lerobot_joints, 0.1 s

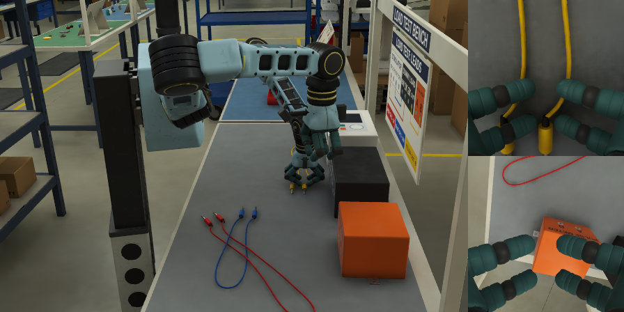R joints 21 123 -15 122 -59 82 109, 340 -394 315, 0 0 -100, 0 100 0, 16, tips 19 -16 109, 19 16 109, -19 16 109, -19 -16 109. L joints 89 19 -127 87 -94 58 56, 461 108 -3, 3 10 -99, 96 -27 0, 16, tips 19 16 109, 19 -16 109, -19 -16 109, -19 16 109. Torso joints 812. Base. Camera 6 -1375 776, 14 91 -40, 99 -16 -4
{"right_j1.pos": 21.3, "right_j2.pos": 123.4, "right_j3.pos": -14.8, "right_j4.pos": 122.0, "right_j5.pos": -58.6, "right_j6.pos": 81.8, "right_j7.pos": 109.1, "right_grip.pos": 14, "right_thumb_x.pos": 18.6, "right_thumb_y.pos": -16.1, "right_thumb_z.pos": 109.2, "right_index_x.pos": 18.6, "right_index_y.pos": 16.0, "right_index_z.pos": 109.0, "right_middle_x.pos": -18.6, "right_middle_y.pos": 16.0, "right_middle_z.pos": 109.0, "right_ring_x.pos": -18.6, "right_ring_y.pos": -15.9, "right_ring_z.pos": 109.1, "left_j1.pos": 89.0, "left_j2.pos": 18.8, "left_j3.pos": -126.6, "left_j4.pos": 87.3, "left_j5.pos": -93.7, "left_j6.pos": 58.0, "left_j7.pos": 55.6, "left_grip.pos": 14, "left_thumb_x.pos": 18.6, "left_thumb_y.pos": 15.9, "left_thumb_z.pos": 108.9, "left_index_x.pos": 18.6, "left_index_y.pos": -16.1, "left_index_z.pos": 108.8, "left_middle_x.pos": -18.6, "left_middle_y.pos": -16.1, "left_middle_z.pos": 108.8, "left_ring_x.pos": -18.6, "left_ring_y.pos": 15.8, "left_ring_z.pos": 108.8, "t1.pos": 812.4, "forward.pos": 0.0, "left.pos": 0.0, "turn_left.pos": 0.0}

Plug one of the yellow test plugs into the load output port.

{"right_j1.pos": 21.1, "right_j2.pos": 123.3, "right_j3.pos": -14.5, "right_j4.pos": 121.8, "right_j5.pos": -58.5, "right_j6.pos": 82.0, "right_j7.pos": 109.0, "right_grip.pos": 14, "right_thumb_x.pos": 18.6, "right_thumb_y.pos": -16.5, "right_thumb_z.pos": 109.6, "right_index_x.pos": 18.6, "right_index_y.pos": 16.3, "right_index_z.pos": 109.1, "right_middle_x.pos": -18.6, "right_middle_y.pos": 16.3, "right_middle_z.pos": 109.1, "right_ring_x.pos": -18.6, "right_ring_y.pos": -15.9, "right_ring_z.pos": 109.2, "left_j1.pos": 87.7, "left_j2.pos": 19.0, "left_j3.pos": -125.8, "left_j4.pos": 86.7, "left_j5.pos": -95.1, "left_j6.pos": 58.1, "left_j7.pos": 55.7, "left_grip.pos": 14, "left_thumb_x.pos": 18.6, "left_thumb_y.pos": 16.0, "left_thumb_z.pos": 109.0, "left_index_x.pos": 18.6, "left_index_y.pos": -16.3, "left_index_z.pos": 108.9, "left_middle_x.pos": -18.6, "left_middle_y.pos": -16.2, "left_middle_z.pos": 108.9, "left_ring_x.pos": -18.6, "left_ring_y.pos": 15.9, "left_ring_z.pos": 108.9, "t1.pos": 811.4, "forward.pos": 0.1, "left.pos": 0.0, "turn_left.pos": 0.0}
